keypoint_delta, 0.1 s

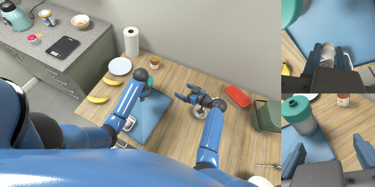R 257 716 429, -52 50 70, 80 0 59, 94. L 2 754 400, 0 100 0, 38 0 -93, 28. Base. Camera 917, 0 87 49, 100 0 0

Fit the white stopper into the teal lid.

R500500500 L507470536487500526508499473 B500500500
